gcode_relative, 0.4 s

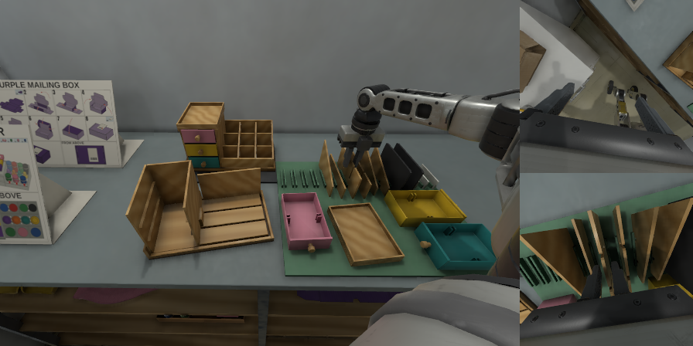R 432 -555 923, 0 0 -100, -49 -87 0, 19. L 401 339 1158, 0 0 -100, 0 -100 0, 110. Base. Head -30 41. Camera 113 -42 1343, 65 -37 -66, -49 -87 0

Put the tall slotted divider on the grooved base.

T1 G91 G1 X0.4 Y0.1 Z-4.5 A0.0 B0.0 C0.0 S0.1
